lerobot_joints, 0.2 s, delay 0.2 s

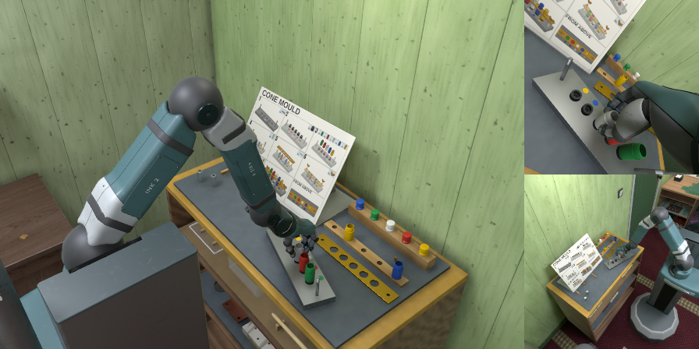R joints 94 38 124 -19 1, 37 -499 933, 1 0 -100, -9 -100 0, 21, tips 15 28 124, 24 64 126, 6 63 125. Torso joints 741. Base. Camera -685 149 1918, 64 -47 -60, -60 -80 -1
{"j1.pos": 94.5, "j2.pos": 38.4, "j3.pos": 123.6, "j4.pos": -19.0, "j5.pos": 1.1, "grip.pos": 22, "thumb_x.pos": 15.3, "thumb_y.pos": 27.9, "thumb_z.pos": 124.1, "index_x.pos": 23.6, "index_y.pos": 64.0, "index_z.pos": 126.0, "middle_x.pos": 6.1, "middle_y.pos": 63.4, "middle_z.pos": 125.3, "t1.pos": 740.5, "forward.pos": 0.0, "left.pos": 0.0, "turn_left.pos": 0.0}

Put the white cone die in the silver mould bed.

{"j1.pos": 94.5, "j2.pos": 37.7, "j3.pos": 123.8, "j4.pos": -18.5, "j5.pos": 1.1, "grip.pos": 39, "thumb_x.pos": 15.3, "thumb_y.pos": 20.9, "thumb_z.pos": 124.1, "index_x.pos": 23.6, "index_y.pos": 73.0, "index_z.pos": 125.0, "middle_x.pos": 6.1, "middle_y.pos": 72.1, "middle_z.pos": 125.2, "t1.pos": 740.5, "forward.pos": 0.1, "left.pos": 0.0, "turn_left.pos": 0.0}
